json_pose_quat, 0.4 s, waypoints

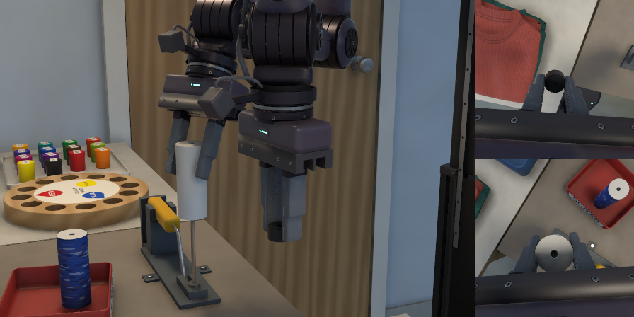R 504 -10 193, 38 19 -91, 44 -90 -1, 39. L 496 195 173, 0 0 -100, -1 -100 0, 26. Base. Camera 913 781 428, -51 -83 -24, -85 53 -1
{"right": {"position": [0.504, -0.010, 0.193], "rotation": [0.052, -0.951, -0.222, -0.210], "gripper": 0.039}, "left": {"position": [0.496, 0.195, 0.173], "rotation": [0.002, -1.000, 0.003, -0.001], "gripper": 0.026}, "base": [0.000, 0.000, 0.000]}

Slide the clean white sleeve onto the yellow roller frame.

{"right": {"position": [0.504, -0.010, 0.128], "rotation": [0.052, -0.951, -0.222, -0.211], "gripper": 0.034}, "left": {"gripper": 0.000}}
